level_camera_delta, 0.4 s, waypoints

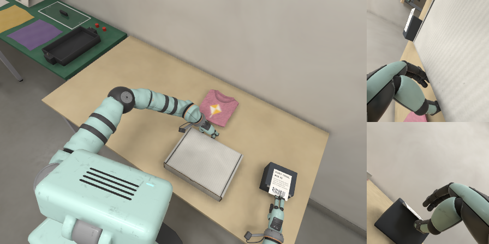R 401 855 198, 34 57 75, 24 -82 51, 30, tips 12 18 105, 17 60 105, 4 61 105. L 163 890 519, 13 96 26, -90 0 44, 40, tips 13 -13 104, 18 -66 105, 3 -65 105. Base. Camera 1745, 4 84 55, 100 -5 0

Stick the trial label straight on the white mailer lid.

R517513490508501496501t500499500i500500500m500500500 L500500500500500500500t501500500i500500500
